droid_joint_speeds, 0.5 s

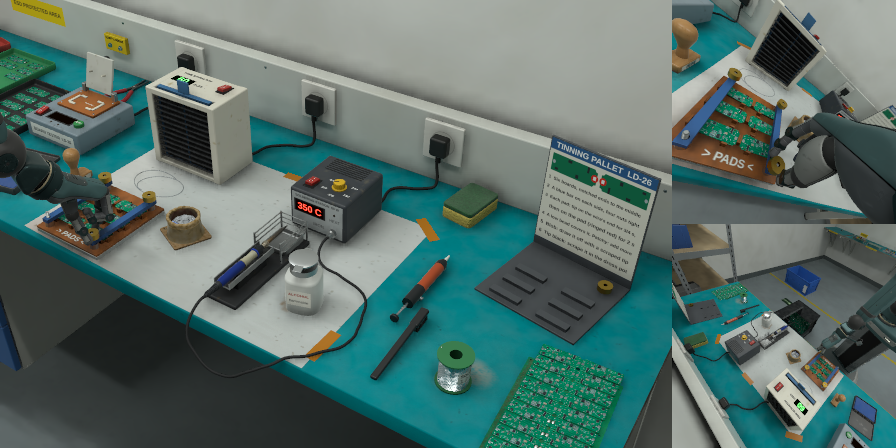R joints 1 29 135 -20 0, 508 8 49, 0 0 -100, 100 -1 0, 2, tips 2 35 125, 29 58 125, 7 45 71. Torso joints 574. Base. Camera 172 -1169 917, 47 65 -60, 81 -59 0

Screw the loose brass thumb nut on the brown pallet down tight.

[0.00, 0.00, 0.00, 0.00, 0.00, 1.00, 0.014, -0.003, 0.000, -0.007, 0.005, -0.001, 0.000, 0.000, 0.000, 0.000, 0.000, 0.000, 0.000]
